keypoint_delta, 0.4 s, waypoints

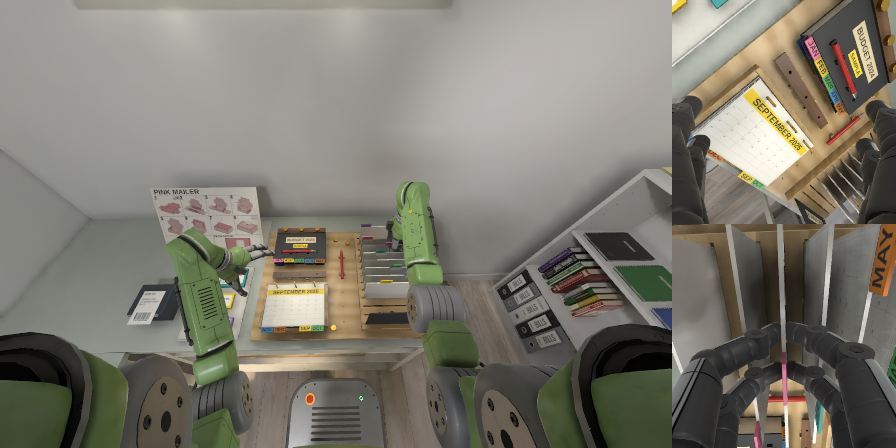R 220 694 467, 0 100 0, 1 0 -100, 0, tips 19 -6 145, 18 6 146, -18 6 145, -18 -6 144. L -258 642 337, 21 93 31, 53 -37 76, 126, tips 18 74 147, 18 -74 147, -18 -74 147, -18 74 147. Base. Camera 862, 0 77 63, 100 0 0

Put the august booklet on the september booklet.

R465450497501500504501500504t500530479i500457465m500459467r500540469 L500500500
